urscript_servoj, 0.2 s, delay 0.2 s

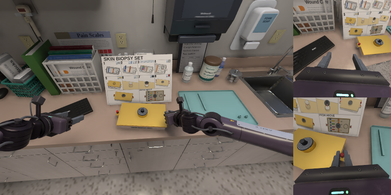R joints 53 60 -83 116 -14 -43 -92, 549 -147 64, 74 21 -64, 28 -96 0, 12. L joints 5 117 -33 137 -4 -16 -76, 467 296 179, 73 -22 -64, -28 -96 0, 69. Torso joints 821. Base. Head -3 46. Camera 135 -4 624, 69 -4 -72, -5 -100 0
servoj([0.9224, 1.0485, -1.4452, 2.0182, -0.2525, -0.7421, -1.6070]) # right
rq_move(226) # right
servoj([0.0863, 2.0365, -0.5757, 2.3914, -0.0780, -0.2833, -1.3225]) # left
rq_move(94) # left
set_torso([0.821])
set_base([0.000, 0.000, 0.0000])
set_head([-0.0538, 0.8012])

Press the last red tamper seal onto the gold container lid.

servoj([0.9099, 1.0367, -1.4594, 1.9929, -0.2163, -0.7321, -1.6324]) # right
rq_move(254) # right
servoj([0.0807, 2.0291, -0.5655, 2.3857, -0.0868, -0.2830, -1.3213]) # left
set_base([0.000, 0.000, 0.0001])
set_head([-0.0554, 0.8013])
